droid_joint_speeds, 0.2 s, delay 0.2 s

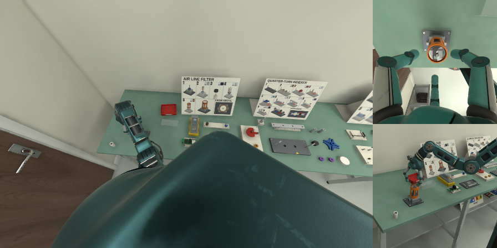R joints 21 30 80 15 -73 158, 581 -164 1022, 0 0 -100, -100 -3 0, 75, tips 0 -46 153, 40 23 153, -40 23 153. Torso joints 840. Base. Camera 72 -54 1718, 29 -40 -87, -81 -59 0

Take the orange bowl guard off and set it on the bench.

[0.04, -0.07, -0.17, 0.06, 0.24, -0.11, 0.49, 0.000, 0.000, 0.000, 0.000, 0.000, 0.000, 0.000, 0.000, 0.000, 0.000, 0.000, 0.000, 0.00]
